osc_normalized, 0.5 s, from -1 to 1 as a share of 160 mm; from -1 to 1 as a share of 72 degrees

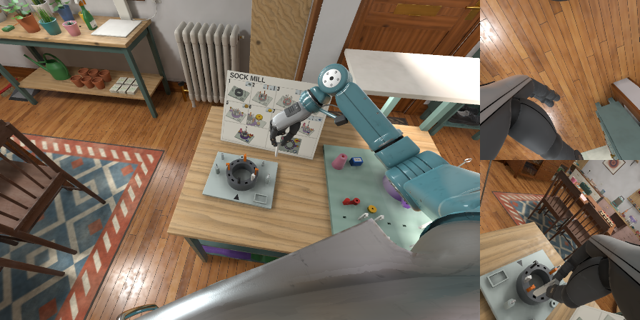R 440 -289 1023, 0 4 -100, 23 97 3, 0, tips 15 37 124, 16 60 125, 7 45 62. L -258 381 718, -95 20 -25, -27 -9 96, 96, tips 15 12 123, 21 -106 124, 4 -106 125. Base. Head -21 54. Camera 96 -26 1505, 55 -21 -81, -36 -93 0

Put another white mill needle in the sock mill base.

[0.291, 0.256, -0.524, 0.001, -0.002, 0.112, 1.00, 0.000, 0.000, 0.000, 0.000, 0.000, 0.000, 0.000, 0.000, 0.000, 0.000, 0.000, 0.000, 0.000, 0.000, 0.000, -1.00, 0.000, 0.000, 0.000, 0.000, 0.000, 0.000, 0.000, 0.000, 0.000, 0.000, 0.000, 0.000, 0.000, 0.000]
